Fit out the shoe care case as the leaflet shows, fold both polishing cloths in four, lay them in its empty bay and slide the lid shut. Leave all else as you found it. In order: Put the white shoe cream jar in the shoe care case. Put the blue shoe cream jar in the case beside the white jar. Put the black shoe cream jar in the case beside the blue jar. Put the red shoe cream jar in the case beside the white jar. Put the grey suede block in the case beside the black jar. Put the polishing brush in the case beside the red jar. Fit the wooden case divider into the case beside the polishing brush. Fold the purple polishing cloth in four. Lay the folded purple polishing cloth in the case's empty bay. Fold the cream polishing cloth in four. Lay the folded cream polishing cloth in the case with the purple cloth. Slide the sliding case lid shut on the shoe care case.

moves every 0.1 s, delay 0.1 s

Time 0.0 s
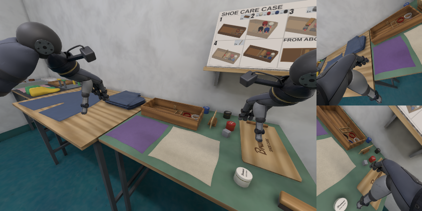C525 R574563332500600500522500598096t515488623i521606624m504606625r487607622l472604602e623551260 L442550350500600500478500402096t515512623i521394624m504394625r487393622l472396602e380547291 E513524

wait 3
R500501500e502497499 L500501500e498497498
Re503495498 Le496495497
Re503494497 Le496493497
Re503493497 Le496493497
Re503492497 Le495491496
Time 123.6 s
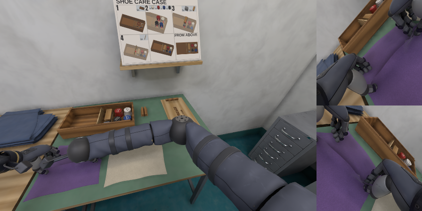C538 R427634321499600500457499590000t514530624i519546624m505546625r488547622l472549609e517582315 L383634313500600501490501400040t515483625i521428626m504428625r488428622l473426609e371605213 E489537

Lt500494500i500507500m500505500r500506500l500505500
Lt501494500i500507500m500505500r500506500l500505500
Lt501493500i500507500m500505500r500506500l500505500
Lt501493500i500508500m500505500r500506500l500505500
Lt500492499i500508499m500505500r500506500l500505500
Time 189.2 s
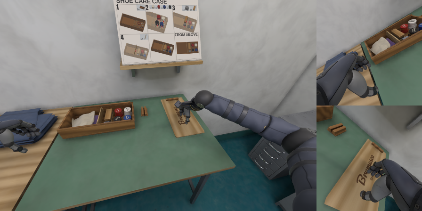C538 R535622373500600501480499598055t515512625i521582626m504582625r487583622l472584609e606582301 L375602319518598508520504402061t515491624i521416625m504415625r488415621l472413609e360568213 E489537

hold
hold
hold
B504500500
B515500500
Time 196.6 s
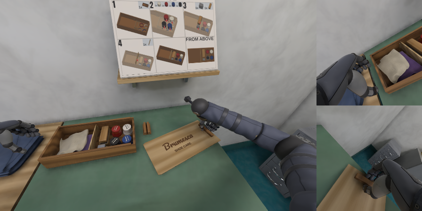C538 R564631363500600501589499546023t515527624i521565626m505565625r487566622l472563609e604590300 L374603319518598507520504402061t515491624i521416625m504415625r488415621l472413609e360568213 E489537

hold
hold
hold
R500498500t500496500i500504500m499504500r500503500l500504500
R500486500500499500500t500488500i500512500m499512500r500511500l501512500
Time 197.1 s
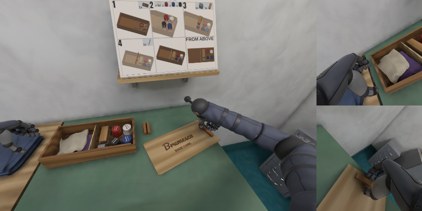C538 R564631363500600501589499546030t515524624i521569626m505569625r487570622l472572609e604590300 L374603319518598507520504402061t515491624i521416625m504415625r488415621l472413609e360568213 E489537

R500474500500496500500t500488500i500512500m500512500r500511500l501510500
R501478500500488500500r500508499l501507500e511486496
R501490499500479500500m500503500l500503500e517488489
R502497499500471500500e523488482
R502498499500466500500r500501500
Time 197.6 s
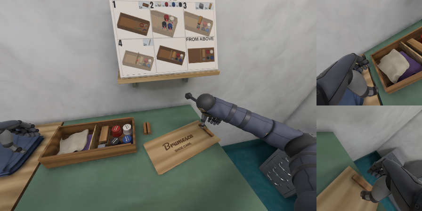C538 R564623363500600501576499565055t515512624i521582626m504582625r487582621l473584609e608585299 L374603319518598507520504402061t515491624i521416625m504415625r488415621l472413609e360568213 E489537

R501497500500464500500
R500497499500464500500
R501497499500464500500
R502498500500464501500
R501497500500464501500
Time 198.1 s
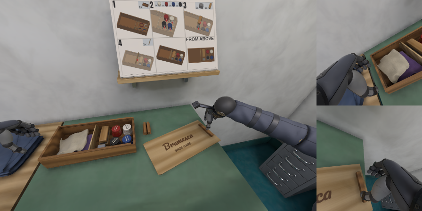C538 R564622363501600500520499598055t515512624i521582626m504582625r487582621l473584609e620579286 L374603319518598507520504402061t515491624i521416625m504415625r488415621l472413609e360568213 E489537

R501497500501464501500
R501498500500464501500
R502498499500464501500
R502498500500464502500
R502499500500464504500
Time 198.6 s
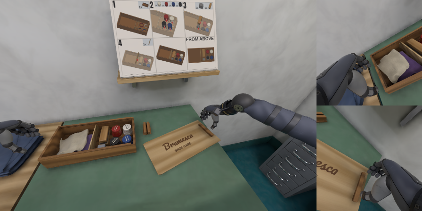C538 R565621362499600500456499590055t515512624i521582626m504582625r487582621l473584609e626573278 L374603319518598507520504402061t515491624i521416625m504415625r488415621l472413609e360568213 E489537

R502500500500464505500
R502501500500464506500e493505512
R501500500500464506500
R501500500500464506500
R500501500500464506500
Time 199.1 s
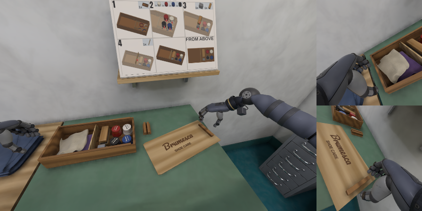C538 R566621362490599497411493544055t515512624i521582626m504582625r487582621l473584609e623575282 L374602319518598507520504402061t515491624i521416625m504415625r488415621l472413609e360568213 E489537

R501500501500464505500
R501500501499464505500
R501501500499465505500
R500501500500468504500
R500500500500472503500
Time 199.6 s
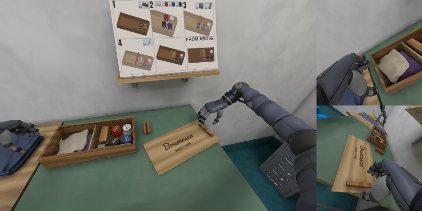C538 R566621362485598488403483482055t515512624i521582626m504582625r487582621l473584609e609582298 L374603319518598507520504402061t515491624i521416625m504415625r488415621l472413609e360568212 E489537

R501500500500479502500
R501500500499485502500
hold
R500500500500498500500
hold
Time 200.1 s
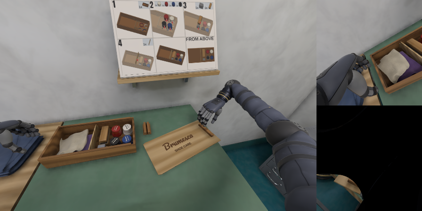C538 R566621362485597483413479455055t515512624i521582626m504582625r487582621l473584609e598581308 L374603319518598507520504402061t515491624i521416625m504415625r488415621l472413609e360568212 E489537

hold
R500509500500499499500
R501518501
R501521501500499499500
R501518501e496502502
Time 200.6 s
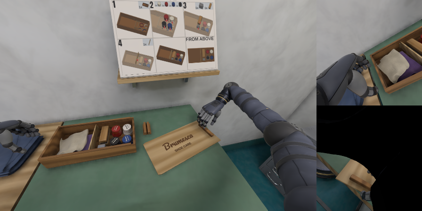C538 R566626362486598483413480454055t515512624i521582626m504582625r487582621l473584609e597582308 L374603319518598507520504402061t515491624i521416625m504415625r488415621l472413609e360568213 E489537

R500516500
R500514500
R500510500
hold
hold
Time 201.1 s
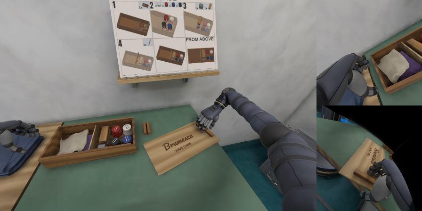C538 R566633363486598483413480454055t515512624i521582626m504582625r487582621l473584609e595585309 L374603319518598507520504402061t515491624i521416625m504415625r488415621l472413609e360568212 E489537

Rt500505500i500497500m500496500r500496500l500497500
Ri500496500m500495500r500495500l500496500
Rt500505500i500495500m500495500r500495500l500496500
Rt500504500i500495500m500495500r500495500l500496500
Rt500504500i500494500m500495500r500495500l500496500
Rt500504500i500494500m500495500r500495500l500496500
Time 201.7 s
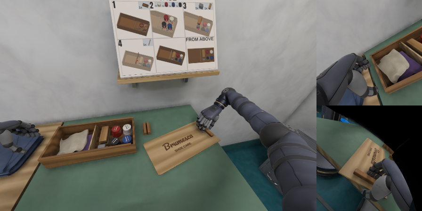C538 R566633363486598483413480454044t515517624i521577626m504576625r487577621l473579609e595585309 L374603319518598507520504402061t515491624i521416625m504415625r488415621l472413609e360568212 E489537

Rt500504500i500494500m500495500r500495500l500496500
Rt500504500i500493500m500495500r500495500l500496500
Rt500499500i500493500m500495500r500495500l500496500
Ri500493499m500495500r500495500l500496500
Ri500499499m500495500r500495500l500496500
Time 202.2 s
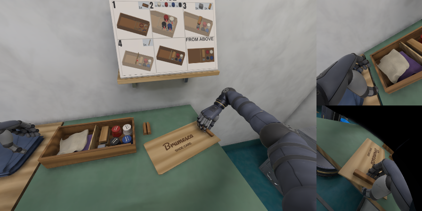C538 R566633363486598483413480454032t515521624i521567626m504568625r487569621l473573609e595585309 L374603319518598507520504402061t515491624i521416625m504415625r488415621l472413609e360568213 E489537

Rm500495500r500495500l500495500
Rm500495500r500495500l500495500
Rm500495500r500498500l500495500
Rm500494500r500501500l500494500
Ri500501501m500494500l500494500
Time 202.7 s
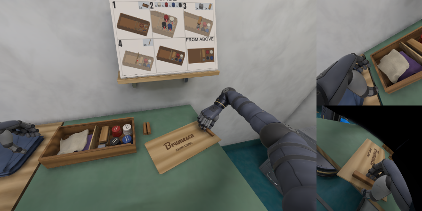C538 R566633363486598483414480454032t515517625i521566625m504563626r487563622l472565609e595585309 L374603319518598507520504402061t515491624i521416625m504415625r488415621l472413609e360568213 E489537

R501502500t501515498i500495499m500496498r500498499l500497500
Rt502528493i500488496m500494496
Rt503537488i500484494m501490495r501496499
Rt503534489m501488495r501495499
Rt503531489i499485495r501496499l500498500
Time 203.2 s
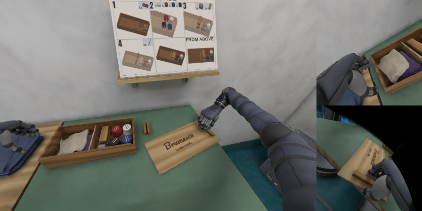C538 R567632363486598483414480454022t515525623i521563624m504563626r487563622l472561610e595584309 L374603319518598507520504402061t515491624i521416625m504415625r488415621l472413609e360568213 E489537

Rt503531489i499484495m500487495r500495498l500497500
hold
R500501499t503531488m501486494
R500488500
R500474501499501502500
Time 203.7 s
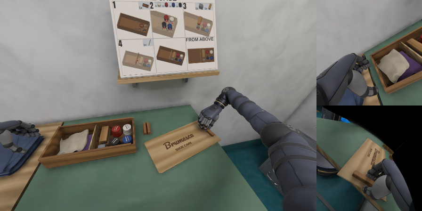C538 R567632363488598484413481454021t516526624i521562625m503562626r487563621l472558610e596584309 L374603319518598507520504402061t515491624i521416625m504415625r488415621l472413609e360568213 E489537

R496467503499506502500
R491470505499511501500
R488478507499513501500
R488485508500514502500t502533488m500488495r500497499
R489489508500513502500
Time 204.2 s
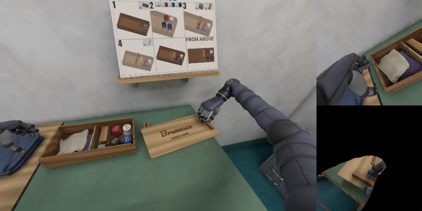C538 R563619365485598484408480465021t516525624i521562625m504561626r487562621l472558610e599581308 L374603319518598507520504402061t515491624i521416625m504415625r488415621l472413609e360568213 E489537

R491491506499512501500
R495494503499507501500
R498497501
hold
R500499500500500502500
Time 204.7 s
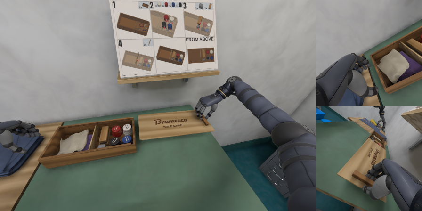C538 R559616368482598487404480481021t516526624i521562625m504561626r487562621l472558610e601581306 L374603319518598507520504402061t515491624i521416625m504415625r488415621l472413609e360568212 E489537

hold
R498500499 L499501501
R488500497500499501500e500500501 L496508507
R478500496499498501500e497500503 L493516515
R478500497499498499500 L489523522
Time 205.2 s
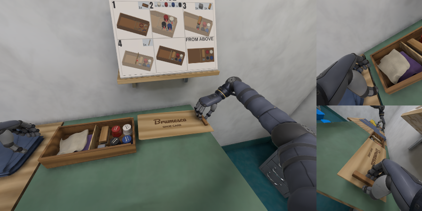C538 R557616367481597487404479480021t516526624i521562625m504561626r487562621l472558610e601581306 L374604320518598507520504402061t515491624i521416625m504415625r488415621l472413609e359570214 E489537

R483500498499498498500 L488525524
R492499500499500498500 L493524519
R497499501500501498500 L500522511
R500499501500502499500 L504520505
R499499501501503501500 L506518502
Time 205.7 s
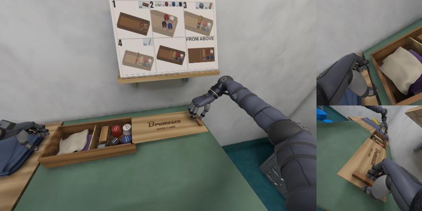C538 R550616366486598485404483479021t516526624i521562625m504561627r487562621l472558610e599580307 L370616330518598507520503402061t515491624i521416625m504415625r488415621l472413609e361581223 E489537

R499499501502503501500 L504511501
R500500501502502500500
R500500500
hold
hold
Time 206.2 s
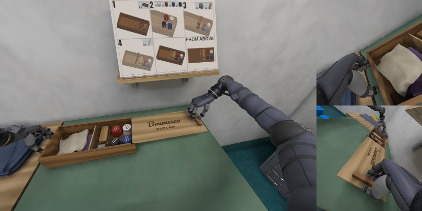C538 R550616367487598488403485482021t515526624i521561625m504561627r487563621l472559610e600581306 L372621331518598507520504402061t515491624i521416625m504415625r488415621l472413609e362583224 E489537

hold
R500499500501500501500
R499499499501499500500
R498499499501499499500
R497499499
R497499499
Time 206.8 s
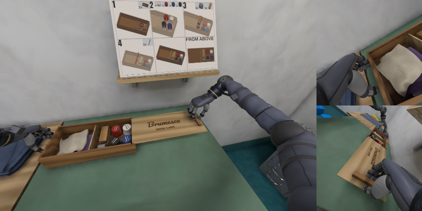C538 R550616367489599489403487481020t515526624i521561625m504561626r487563621l472558610e600580306 L372621331518598507520504402061t515491624i521416625m504415625r488415621l472413609e362583223 E489537

R496499499
R494499499
R494500498
R494500498
R494499498
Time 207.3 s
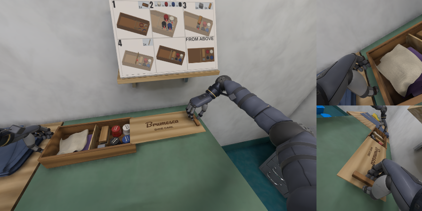C538 R547616367489599489403487481020t515526624i521561625m504561626r487563621l472558610e600581306 L372621331518598507520504402061t515491624i521416625m504415625r488415621l472413609e362583223 E489537

R494499499
R494499499
R494499499
R494499498
R496500499
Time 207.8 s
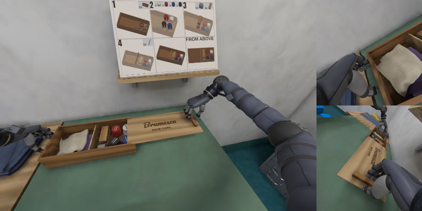C538 R544616366489599489403487481020t515526624i521561625m504561626r487563621l472558610e599581307 L372621331518598507520504402061t515491624i521416625m504415625r488415621l472413609e362583223 E489537

R498500499
hold
hold
hold
R486499497500499502500
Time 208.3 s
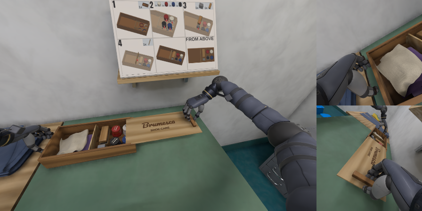C538 R543616366489599489403487481020t515526624i521561625m504561626r487563621l472558610e599582307 L372621331518598507520504402061t515491624i521416625m504415625r488415621l472413609e362583223 E489537

R471499494499499504500
R459500492499500505500
R455499491499500505500e490504505
R451499489499500504500
R448498489
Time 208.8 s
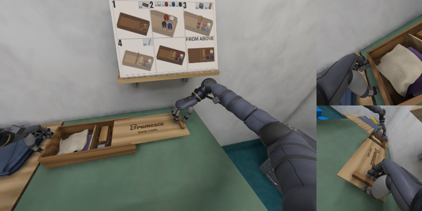C538 R525617362484598488404482480021t515526624i521562625m504562627r487563621l472558610e595584309 L372621331518598507520504402061t515491624i521416625m504415625r488415621l472413609e362583223 E489537

R446499488500500503500
R446499489
R447499488
R447499488e472501512
R447499489
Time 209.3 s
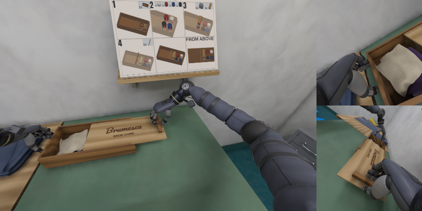C538 R496617356483598488404481480021t515526624i521562625m504562627r487563621l472558610e583587314 L372621331518598507520504402061t515491624i521416625m504415625r488415621l472413609e362583223 E489537

R447498489
R448499489
R451499489
R462499491
R473499494
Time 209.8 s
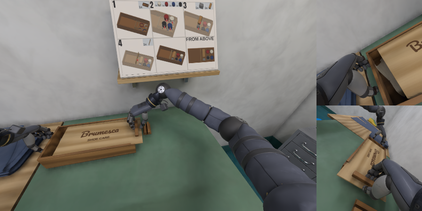C538 R469616351483598488404481480021t515526624i521562625m504562627r487563621l472558610e565587319 L372621331518598507520504402061t515491624i521415625m504415625r488415621l472413609e362583223 E489537

R482499496
R487499497 Li501501500
R493499498
hold
hold
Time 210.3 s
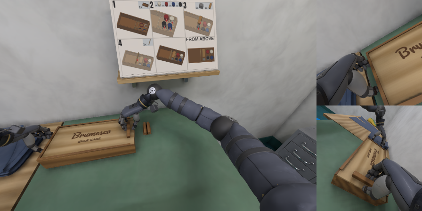C538 R462616349483598488404481481021t515526624i521562625m504562627r487563621l472558610e558587320 L372621331518598507520504402061t514491624i521416625m504415625r488415621l472413609e362583223 E489537

hold
hold
R500499499500500501500t503531489
Rt502522494i500491497m501494497r501499499l500504500
Rt501508498i500501499m500503498r501504500l500507500
Rt500501500i500506500m500507499r500506500l501508500
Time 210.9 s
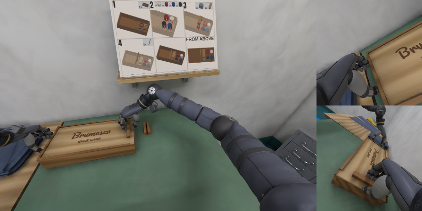C538 R462616349483598488404481481021t515525624i521562625m504562627r487563621l472560610e558587320 L372621331518598507520504402061t514491624i521416625m504415625r488415621l472413609e362583223 E489537

Rt499500500i500507500m500507499l501508500 Li501500501
Rl500507500
R500501500t500502500i500502501m500501500 L501500500
Re501497501
R501500499500500501500t500497500i500505500m500506500r500506500l500507500 L500499500
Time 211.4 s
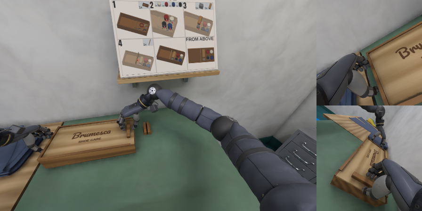C538 R462616349482598488404480481031t515523625i521569626m504569625r487569621l473571610e558587320 L372621331518598507520504402061t514491624i521416626m504415625r488415621l472413609e362583224 E489537

R502496497499501505500t500493500i500508500m500508500r500509500l500508500 L497493499
R505492490497501510500t500492499 L494485497i501501499
R513488479497501511500t500495500 L492478493i500500499
R520487466498501510500t500499500 L492473489
R526487456499500507500 L494469485i499499500
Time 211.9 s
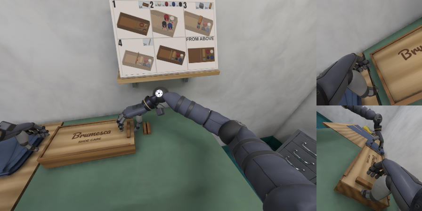C538 R465612342470594486407467483046t515516624i521577626m504577625r487578621l473579610e565590318 L369615329518598507520504402061t514491624i522416625m504415625r488415621l472413609e361580222 E489537

R529489452499500504500e546504484 L496468483
R529490451499500502500 L496470484
R528491453 L497474486
R523492461499499501500 L497479489
R516494471 L498485492
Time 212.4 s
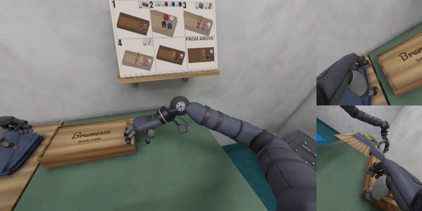C538 R479606318464592485409462483045t515516625i521577626m504577625r487578621l473579610e588593310 L367599321518598508520504402061t514491624i521415625m504415625r488415621l472413609e360571216 E489537

R508497485499500501500 L499492496
hold
hold
hold
hold
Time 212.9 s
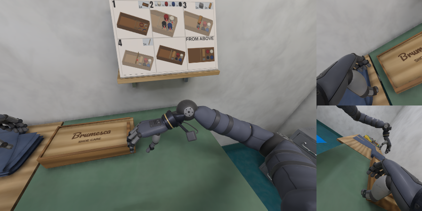C538 R482605312462591484410460484045t515516625i521577626m504577625r487578621l473579610e594593306 L366596319518598507520504402061t514491624i521415625m504415625r488415621l472413609e360569214 E489537

hold
hold
hold
hold
hold
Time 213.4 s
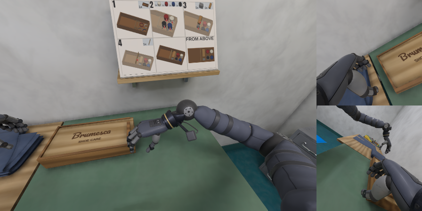C538 R482605312463591484410460484045t515516625i521577626m504577625r487578621l473579610e594593306 L366596319518598507520504402061t514491624i521415625m504415625r488415621l472413609e360569214 E489537

hold
hold
hold
hold
hold
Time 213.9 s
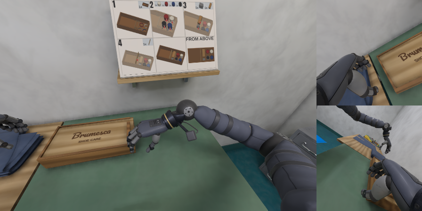C538 R482605312463591484410460484045t515516625i521577626m504577625r487578621l473579610e594593306 L366596319518598507520504402061t514491624i521415625m504415625r488415621l472413609e360569214 E489537

done
